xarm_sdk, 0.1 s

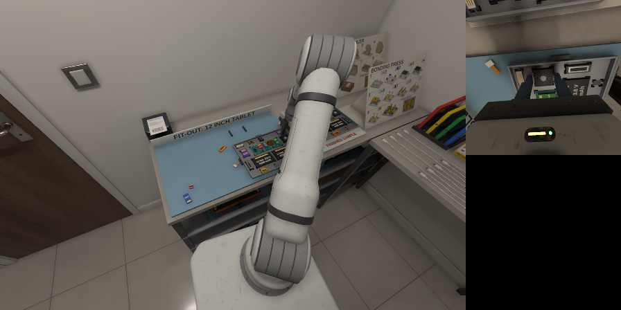R 536 -311 32, 0 0 -100, -99 -13 0, 44. Base. Head -17 52. Camera -4 128 697, 59 -18 -78, -29 -96 0
arm.set_servo_cartesian([535.7, -310.8, 32.4, -180.0, 0.0, -82.7])
arm.set_gripper_position(340)
base.move(0.0, 0.0, 0.0)
head.move(-17.1, 51.5)

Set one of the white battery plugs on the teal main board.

arm.set_servo_cartesian([535.2, -310.9, 37.0, -179.9, 0.0, -82.8])
arm.set_gripper_position(419)
